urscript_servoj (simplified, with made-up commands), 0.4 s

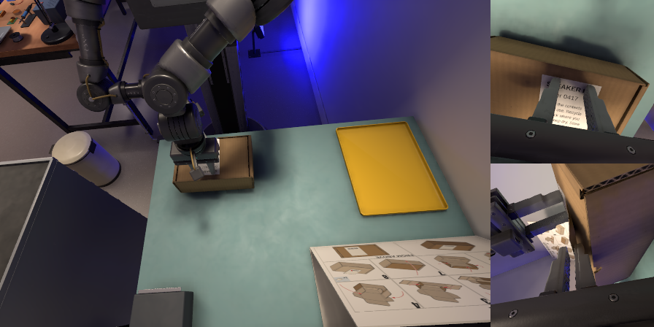R joints 29 22 -98 118 65 -34 -76, 451 7 946, 85 50 -17, -19 0 -98, 9. L joints 101 -6 -127 77 -55 18 -5, 554 13 940, 1 0 -100, 0 -100 0, 32. Torso joints 801. Base. Camera 871 170 1522, -49 -6 -87, 3 100 -9
right: servoj([0.5059, 0.3792, -1.7064, 2.0632, 1.1293, -0.6021, -1.3243])
right: rq_move(235)
left: servoj([1.7601, -0.1096, -2.2169, 1.3383, -0.9521, 0.3215, -0.0793])
left: rq_move(180)
set_torso([0.801])
set_base([0.000, 0.000, 0.0000])

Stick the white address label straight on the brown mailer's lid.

right: servoj([0.4909, 0.5403, -1.7425, 2.2399, 1.1713, -0.5603, -1.3710])
right: rq_move(233)
left: servoj([1.7578, -0.0938, -2.1966, 1.4141, -0.9556, 0.2790, -0.0353])
